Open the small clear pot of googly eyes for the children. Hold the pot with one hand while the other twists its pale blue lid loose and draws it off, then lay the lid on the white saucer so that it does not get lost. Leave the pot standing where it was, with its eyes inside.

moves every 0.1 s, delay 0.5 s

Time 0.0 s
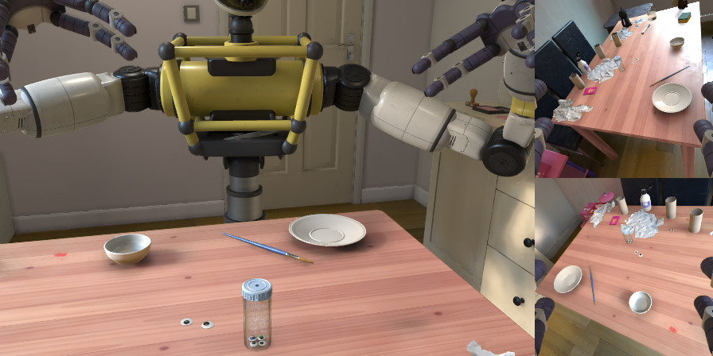C519 R407523472563556446425527440202t529383735i529616735m471616735r471384735e293569557 L598527496431541441452535580202t529617735i529383734m471383734r471617734e672599595

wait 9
Rt500501500i500499500m500499500r500501500 Lt500499500i500501500m500501500r500499500
R501500499t500512500i500488500m500488500r500512500 L499500499t500488500i500512500m500512500r500488500
R503500498501501499500 L498500498500500499500i500512500m500512500r500488500
R507500494502502498500t500510500i500489500m500489500r500511500 L495500496500500498500t500489500i500511500m500511500r500489500
R510501491504503497500t500506499i500490499m500490499r500510499 L492499494499500497500t500494500i500511500m500511500r500489500
R515502487506505496500t500505500i500489500m500489500r500511500 L488499491499500495500t500495500i500511500m500511500r500489500
R519503484507508494500t500506500i500489500m500489500r500511500 L484499489499499494500t500495500i500511500m500511500r500489500
R523505481509510492500t500507500i500488500m500488500r500511500 L481499486499499492500t500493500i500511500m500511500r500489500
R526507480511512490500t500508500i500489500m500489500r500511500 L480499484498500490500t500492500i500511500m500511500r500489500
R526510478513514488500t500508500i500489500m500489500r500511500 L479499484498500489500t500492500i500511500m500511500r500489500
R527511479514516487500t500509500i500489500m500489500r500511500 L478499484497500488500t500492500i500511500m500511500r500489500
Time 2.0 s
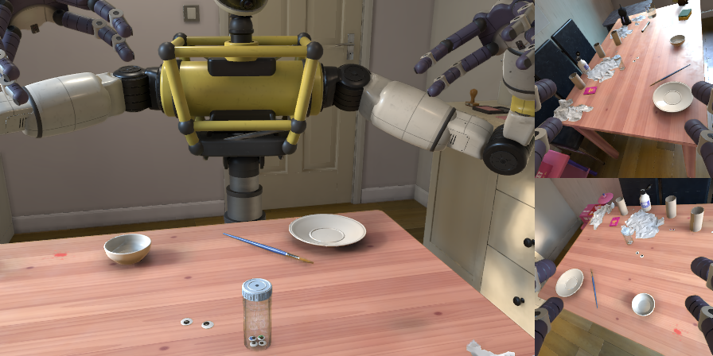C519 R410523469563556447424531443179t529397735i529601735m471601735r471399735e295568554 L596527494432543440453536580179t529603735i529398735m471398735r471602735e672597593

R526514479515516486500t500509500i500488500m500488500r500512500 L477500483497501486500t500492500i500512500m500512500r500489500
R526516479516517485500t500509500i500489500m500488500r500511500 L477501483498501486500t500491500i500512500m500512500r500488500
R524519480516518484500t500509500i500488500m500488500r500512500 L477501483498501485500t500491500i500512500m500512500r500488500
R524518481516519484500t500510500i500488500m500488500r500512500 L477500483498502485500t500490500i500512500m500512500r500488500e486472477
R524519481517520484500t500510500i500488500m500488500r500512500 L477501483498503484500t500490500i500512500m500512500r500488500e490468483
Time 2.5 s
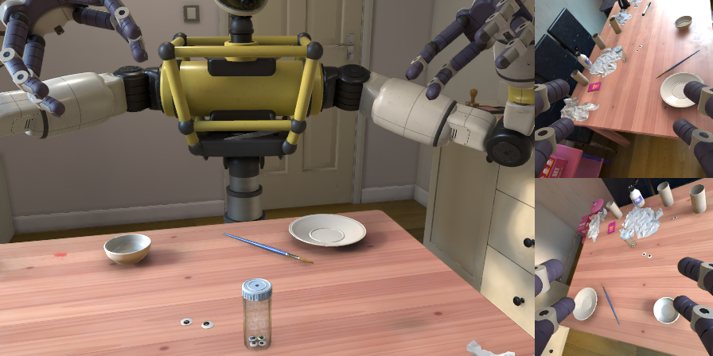C519 R422526459562557446422553467150t529408735i529584735m471584735r471416735e305567545 L587527487440553440459545580150t529592735i529416735m471416735r471584735e669587583

R524521481518520483500t500510500i500488500m500488500r500512500 L477502484498503484500t500490500i500512500m500512500r500488500e491463487
R523523483517520482500t500510500i500488500m500488500r500512500 L477502483498503484500t500491500i500512500m500512500r500488500e490463488
R522523483517521482500t500511500i500488497m500488496r500512497 L477502483498504484500t500489500i500512500m500512500r500488500e488465487
R522526483518521482500t500512500i500488489m500488489r500512490 L476504483499505484500t500488500i500512500m500512500r500488500e485464486
R521526483518520483500t500512500i500489484m500489484r500511484 L477505483499505484500t500488500i500512500m500512500r500488500e484465487
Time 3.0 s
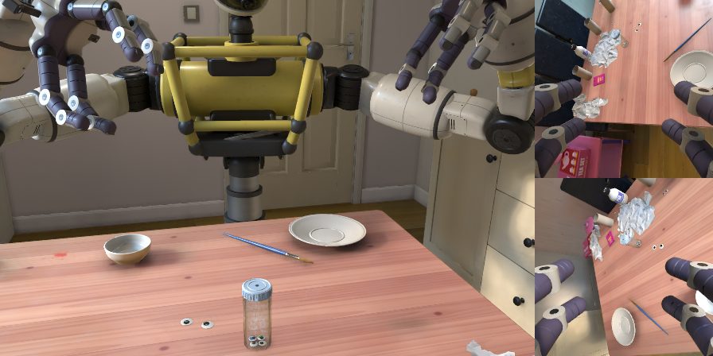C519 R436535448559558445436576512118t529423735i529566735m471566735r471433735e316571537 L575528477455565439476557579119t529578735i529433735m471433735r471567735e661573569

R520524484517521483500t500512499i500490480m500492484r500511480 L476503484499505485500t500488500i500512500m500512500r500488500e483465489
R520524485517521483500t500512491i500496490r500504490 L476504484500506485500t500488500i500506500m500506500r500494500e481464489
R521529484516521483500t500512484i500497492m500497492r500503492 L476508482500506485500t500487500i500505500m500505500r500495500e478466488
R519527484515520484500t500511481m500498495 L476508483500506486500t500487500i500502500m500502500e479469490
R519526486515519484500t500508492i500497497m500497498r500503497 L476507484500507487500t500495499i500509498m500509498r500491498e476470489
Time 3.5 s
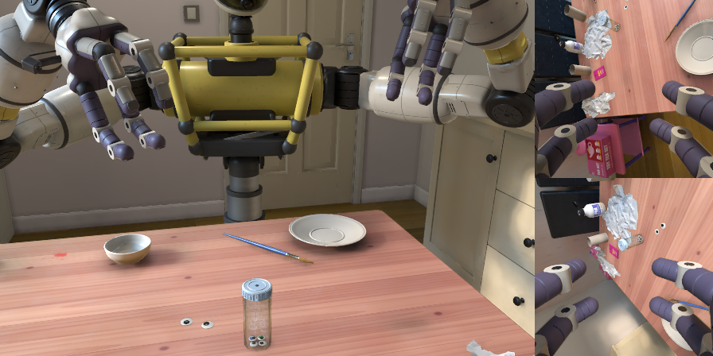C519 R448547438557559443477578558082t529440735i529547731m471547730r471452731e328578531 L563530468473576442501561579085t529561735i529451735m471451735r471549735e654552560

R518527485514518484500t500506503i500491496m500491496r500509496 L476509483501507487500t500496500i500501500m500501500r500499500e476470491
R518530484513518485500t500499503i500501500m500500499r500500499 L476511482501506488500i500499500m500499500e476472492
R517528485512517486500t500500492i500502500r500498500 L477510484501506489500t500498500e474481489
R518525486511515487500m500505501 L478511485501506490500e473485488
R517527486510514489500 L477514484501506491500e475481492
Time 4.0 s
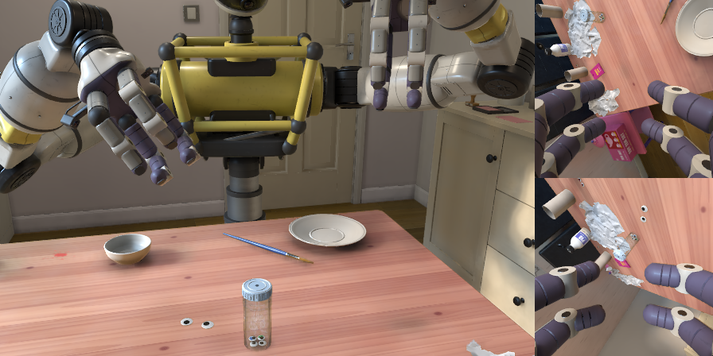C519 R459561429554561442527553580052t529460720i529537712m471537712r471463712e340588528 L551533459490583445527556579054t529542735i529462735m471462735r471538735e642533554

R516526485508513490500 L479514485501505492500e477484493
R516524487507510491500 L482513487501504494500e479493491
R514522487505507494500 L484514488500503496500
R512520488502505497500 L487514489500502497500
R511516491 L490511493
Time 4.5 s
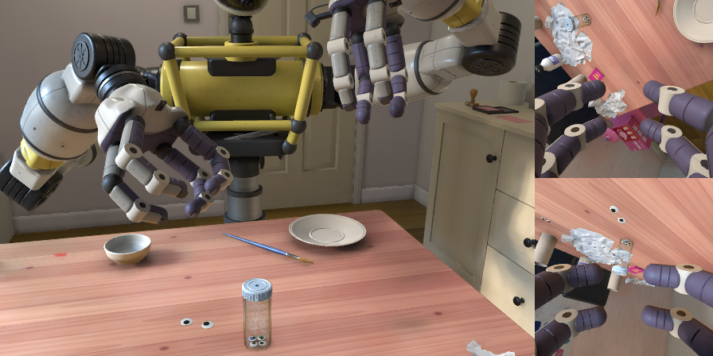C519 R468576421552561441562519576047t529464713i529536710m471536710r471464710e353600526 L540539450503586449548543576049t529538735i529463734m471463734r471537735e627520548

R509513491499501500500 L492510494
R506509493 L495509496
R504506495 L497507497
R502503497 L499504499
R502501498 L500503499
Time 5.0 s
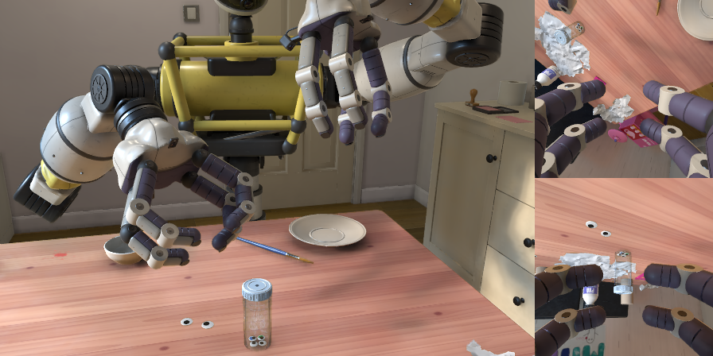C519 R476588414551562441576500565047t529464711i529536710m471536710r471464710e363607527 L531547443511587451557535574049t529538735i529463734m471463734r471537735e615516543

L500501500
hold
hold
hold
R502502498
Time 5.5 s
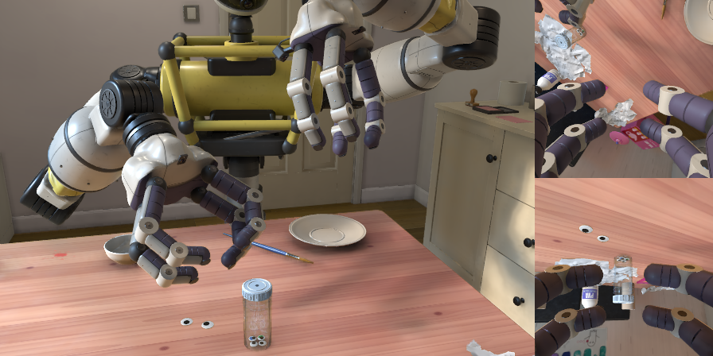C519 R480593410551562440576500564047t529464711i529536710m471536710r471464710e366608527 L528551441510587451557535574049t529538735i529463734m471463734r471537735e614518541

R504504494
R508508489
R512511483
R515514480
R517516479
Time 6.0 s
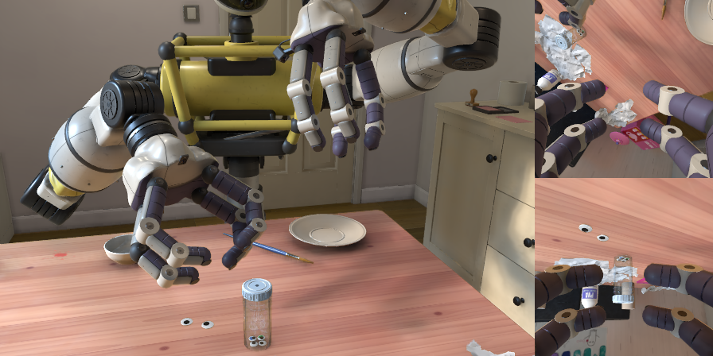C519 R480593410550562440577501564047t529464711i529536710m471536710r471464710e366608527 L528551441510586451557535574049t529538735i529463734m471463734r471537735e614518541

R516517480
R514516482
R511514485
R509511489
R507507493
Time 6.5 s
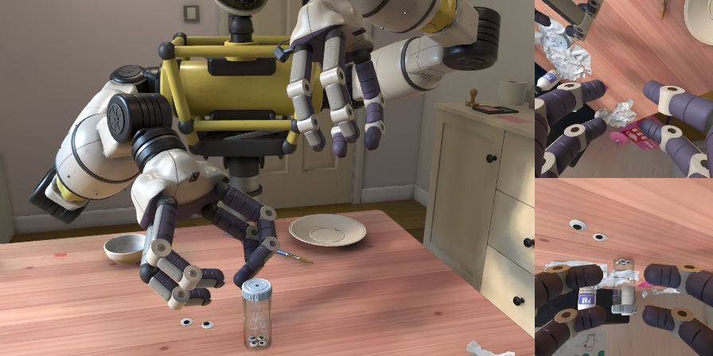C519 R486599402551562440576500565047t529464711i529536710m471536710r471464710e372607525 L528551441510587451557535574049t529538735i529463734m471463734r471537735e614518541

R503504497
hold
hold
hold
R500501501t500504500i500495500m500495500r500505500
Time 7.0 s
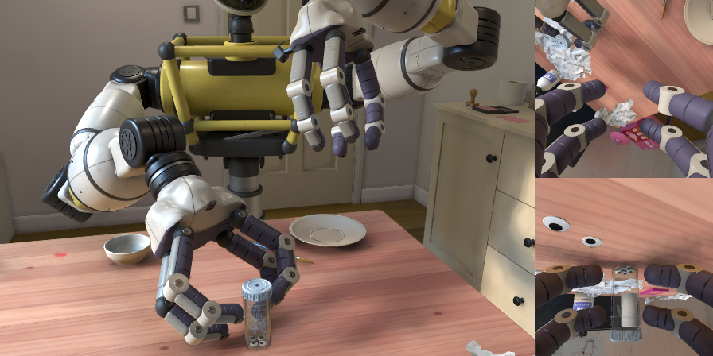C519 R492606394551562440576500565047t529464711i529536710m471536710r471464710e380606524 L528551441510587451557535574049t529538735i529463734m471463734r471537735e614518541

L499500499
R500502501r500505500 L497501499
R500501501t500504500i500495500m500495500r500505500 L495501498
Ri500496500m500495500r500505500 L493501497
Ri500496500r500505500 L491501496
Rt500503499i500496500m500501500r500499500 L488502495
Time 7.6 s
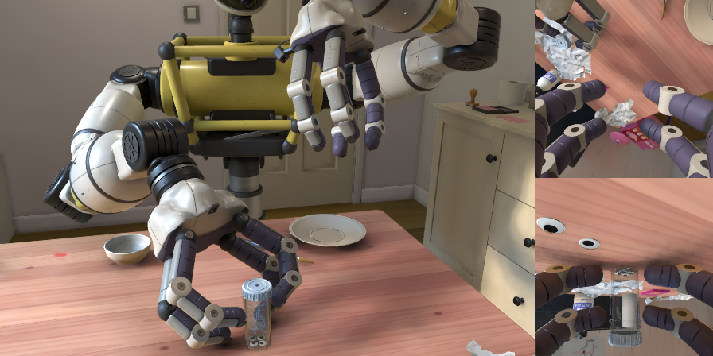C519 R493607393551562440576501564046t529464711i529536710m471536710r471464710e381606524 L528551441510586451557535574049t529538735i529463734m471463734r471537735e614518541

Rt500504500i500496501m500501500r500499500 L485502494
R500497500t500504500i500496501 L482503493
R499493501t500504500i500495500 L481503492
R498485505499499500500t500504500i500495500 L479504491
R496478509498498501500i500495500 L477505490
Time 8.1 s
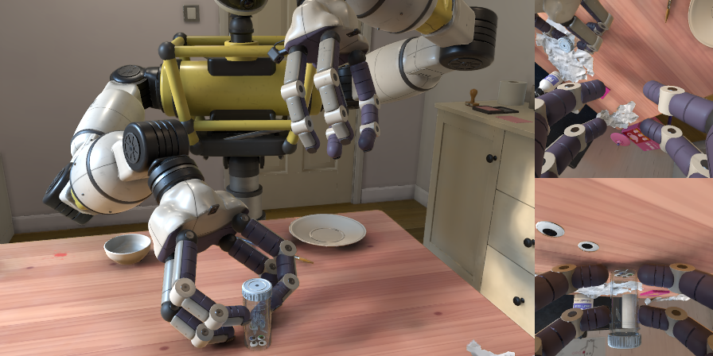C519 R493607394550562439577501564033t529470711i529528710m471529711r471471711e381607525 L525551440510587451557535574049t529538735i529463734m471463734r471537735e611518540

R492474516495497504500t500503500i500495500 L474506489
R489476522492495506500t500502500i500495500 L474506489
R488479527490494507500t500503500i500495500e475507505 L473507489
R487482530490493508500t500503500i500495500 L473508488
R487487531490493508500t500503500i500495500 L474509488
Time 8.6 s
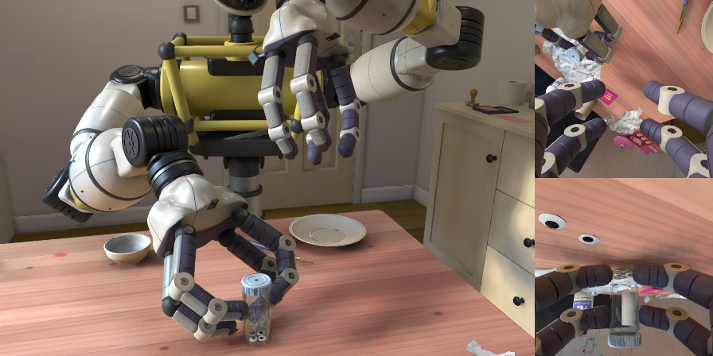C519 R493604394551561439576501565021t529476711i529522711m471530711r471470711e380606524 L516553436510587451557535574049t529538735i529463734m471463734r471537735e602517537

R487489530491493507500t500503500i500495500 L477509489
R488493527493495506500i500495500 L481508491
R490495522496496504500t500503500i500497500 L486507492
R494498515498497502500 L491505496
R496500508t500503500 L496503498
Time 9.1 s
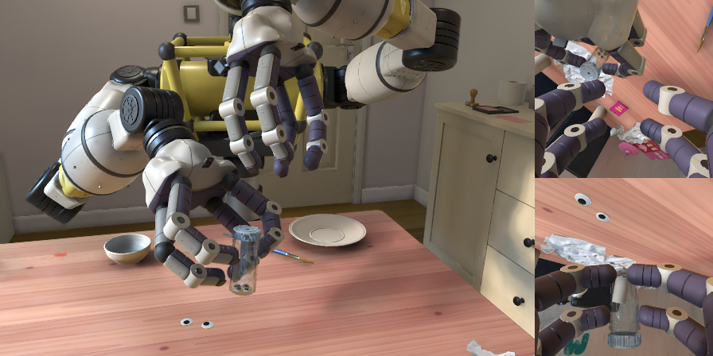C519 R487592407549557434570520569009t529480711i529515711m471530711r471470711e368607526 L501557430510587452557534574049t529538735i529463734m471463734r471537735e587518533

R499502502501499501500t500503500 L499501499
Rt500503500
R500499500t500503500
Rt500503500
Rt500504500 L500500500
